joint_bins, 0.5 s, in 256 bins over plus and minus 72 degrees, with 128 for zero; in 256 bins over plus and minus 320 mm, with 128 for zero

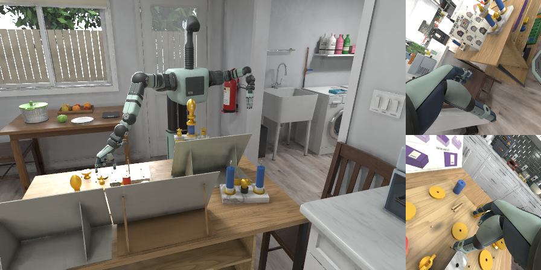R joints 113 44 -16 72 23 -1 48, 410 -683 907, 18 -4 -98, -14 -99 1, 49, tips 13 -2 104, 12 81 105, 5 36 62, -9 34 55. L joints 99 132 99 136 72 -27 -118, 218 400 1048, 0 1 -100, -77 64 0, 81, tips 13 10 103, 18 -89 104, 3 -90 105, -11 -90 102. Torso joints 814. Base. Camera 1628 -904 1507, -79 51 -34, 54 84 1

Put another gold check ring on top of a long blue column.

103 134 140 119 126 132 139 153 128 128 128 128 128 128 128 128 128 128 128 128 128 128 128 128 128 128 128 255 128 128 128 128 128 128 128 128 128 128 128 128 128 128 128 128
